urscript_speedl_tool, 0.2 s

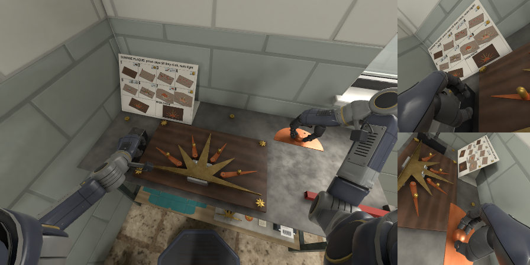R 364 477 344, 1 100 0, -77 1 63, 19, tips 15 28 124, 23 64 126, 5 61 125, -10 42 56, -22 42 51. L -246 591 367, -2 92 40, 0 40 -92, 19, tips 15 -30 125, 24 -64 125, 6 -64 125, -10 -40 66, -22 -39 60. Base. Head 0 53. Camera 683, 0 80 60, 100 0 0

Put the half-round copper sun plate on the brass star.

speedl(in_tool([0.206, 0.176, -0.018, 0.01, 0.00, -0.05]), a=5) # right
rq_move(243) # right
set_thumb([0.000, 0.000, 0.000]) # right
set_index([0.000, 0.000, 0.000]) # right
set_middle([0.000, 0.000, 0.000]) # right
set_ring([0.000, 0.000, 0.000]) # right
set_little([0.000, 0.000, 0.000]) # right
speedl(in_tool([-0.002, 0.000, 0.001, 0.00, 0.00, 0.00]), a=5) # left
rq_move(204) # left
set_thumb([0.000, 0.000, 0.000]) # left
set_index([0.000, 0.000, 0.000]) # left
set_middle([0.000, 0.000, 0.000]) # left
set_ring([0.000, 0.000, 0.000]) # left
set_little([0.000, 0.000, 0.000]) # left
set_base([0.000, 0.000, 0.00])
set_head([0.00, 0.00])
